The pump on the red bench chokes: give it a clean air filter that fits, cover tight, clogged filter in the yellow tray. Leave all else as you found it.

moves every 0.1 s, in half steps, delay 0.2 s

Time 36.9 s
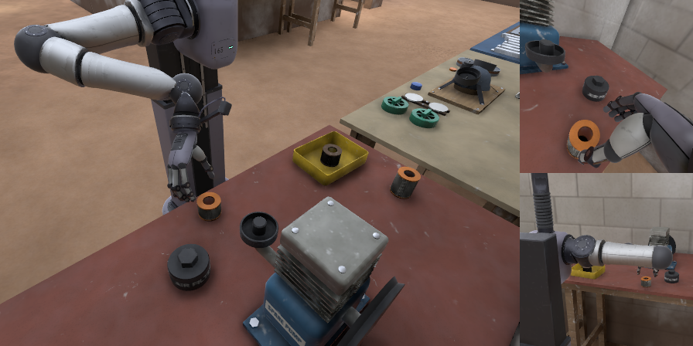C541 R475617365540590481457500410062t513503605i518576605m503579605r490580602e395559403

R516534495
R510520497
hold
hold
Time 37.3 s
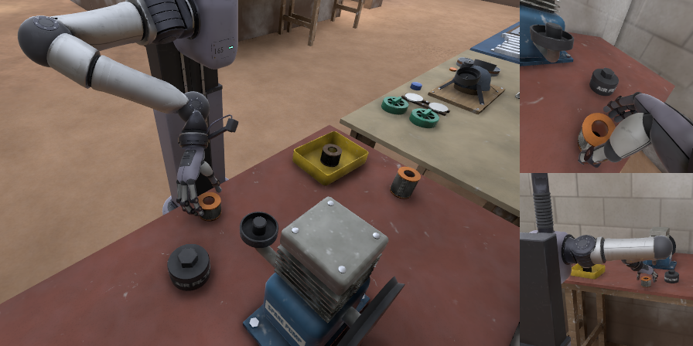C541 R477624364541589480457500410066t512500605i518579605m503579605r490579602e402554399

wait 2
Rt500503500i500495500m500495500r500496500
hold
Ri500495500m500495500r500496500
Rt500503500i500495500m500495500r500495500
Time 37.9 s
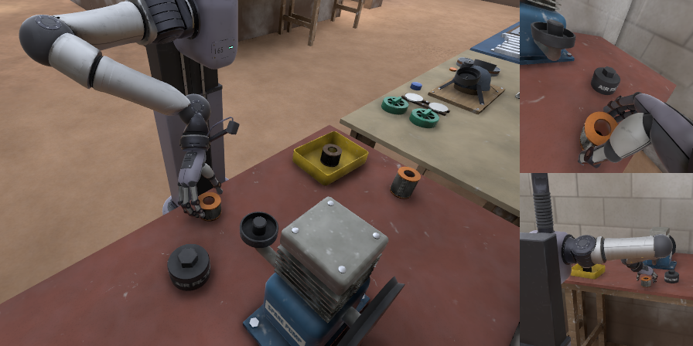C541 R478624364541589480457500410063t513501605i518576605m503577605r490577602e402554398

Ri500495500m500495500
Rt500503500i500495500m500495500r500495500
Rt500503500i500495500m500495500r500495500
Ri500495500m500495500r500495500
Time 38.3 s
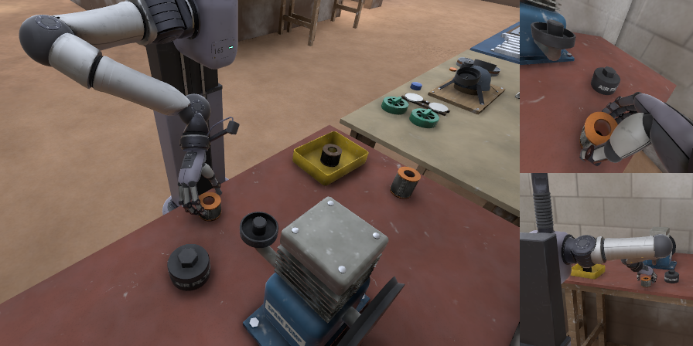C541 R478624364541589480457500410053t513504605i518570605m503570605r490572602e402554398

Rt500503500i500495500m500495500r500495500
Rt500498500i500495500m500498500r500495500
Rt500502500i500499500r500494500
Rt500510499i500497499m500498499
